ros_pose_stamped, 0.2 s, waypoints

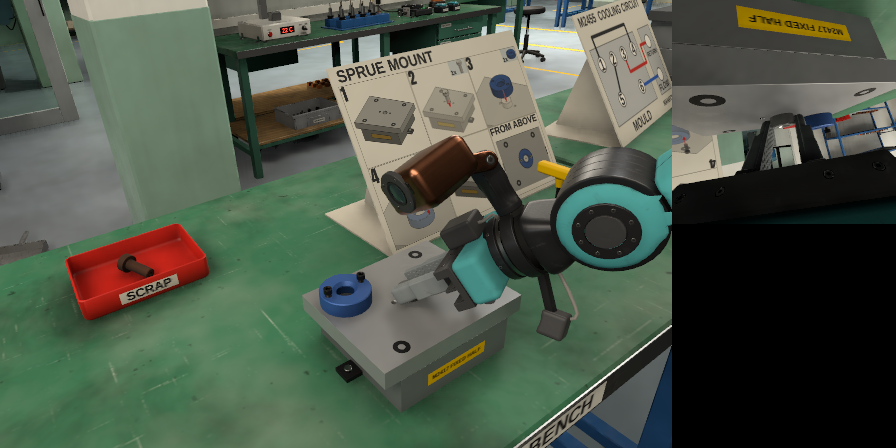R 687 73 85, 80 9 -60, -12 99 0, 27. Camera 457 479 422, 56 -68 -48, -79 -60 -7
pose: {position: {x: 0.6872, y: 0.0733, z: 0.0845}, orientation: {x: -0.052, y: 0.892, z: 0.026, w: 0.448}}
gripper: {position: 0.0267}

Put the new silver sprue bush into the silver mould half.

pose: {position: {x: 0.6871, y: 0.0729, z: 0.0843}, orientation: {x: -0.052, y: 0.892, z: 0.026, w: 0.448}}
gripper: {position: 0.0457}
